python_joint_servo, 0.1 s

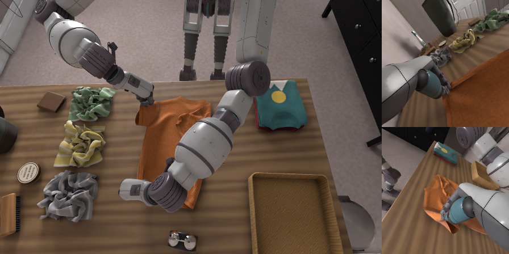R joints 74 54 -52 121 84 -79 -30, 560 -164 908, -2 -17 -98, 6 98 -17, 0, tips 22 54 153, 30 65 154, 6 63 154. L joints 89 5 -50 44 83 -67 -61, 908 -99 834, 2 -13 -99, -15 98 -13, 0, tips 20 -50 154, 30 -59 154, 6 -63 154. Torso joints 446. Base. Camera 964 157 1641, -39 -13 -91, -19 98 -6
right.servo_j([1.300, 0.945, -0.914, 2.106, 1.471, -1.387, -0.522])
right.gripper.move(0.000)
right.move_thumb(0.022, 0.054, 0.153)
right.move_index(0.030, 0.065, 0.154)
right.move_middle(0.006, 0.063, 0.154)
left.servo_j([1.551, 0.093, -0.871, 0.767, 1.449, -1.177, -1.062])
left.gripper.move(0.000)
left.move_thumb(0.020, -0.050, 0.154)
left.move_index(0.030, -0.059, 0.154)
left.move_middle(0.006, -0.063, 0.154)
torso.move(0.446)
base.move(0.000, 0.000, 0.000)

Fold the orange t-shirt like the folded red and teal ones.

right.servo_j([1.364, 0.887, -0.955, 2.115, 1.442, -1.446, -0.449])
right.move_thumb(0.027, 0.091, 0.134)
right.move_index(0.029, 0.040, 0.142)
right.move_middle(0.007, 0.051, 0.147)
left.servo_j([1.541, 0.108, -0.849, 0.779, 1.474, -1.187, -1.086])
left.move_thumb(0.026, -0.089, 0.134)
left.move_index(0.028, -0.037, 0.142)
left.move_middle(0.007, -0.050, 0.148)
